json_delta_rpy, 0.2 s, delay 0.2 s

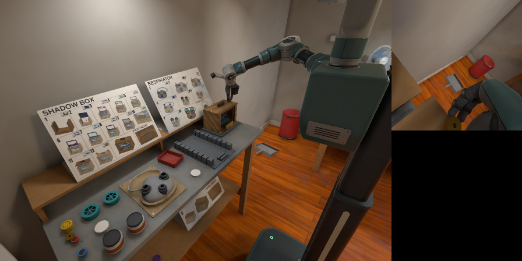R 607 -334 1007, 0 1 -100, 29 -96 -1, 22, tips 14 27 124, 24 64 125, 6 65 124, -10 42 57, -22 41 51. Base. Camera 24 702 1447, 56 -66 -50, -77 -63 -4

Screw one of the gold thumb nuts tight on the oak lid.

{"arm": {"position": {"x": -0.6, "y": -0.5, "z": -0.1}, "rotation": {"roll": -0.5, "pitch": -0.1, "yaw": 23.1}, "thumb": {"thumb_x": 1.6, "thumb_y": -0.8, "thumb_z": 0.4}, "index": {"index_x": 0.4, "index_y": 4.1, "index_z": 1.1}, "middle": {"middle_x": 1.0, "middle_y": 0.9, "middle_z": 0.6}, "ring": {"ring_x": 0.1, "ring_y": -2.0, "ring_z": 8.9}, "little": {"little_x": 0.7, "little_y": -1.9, "little_z": 8.1}}}
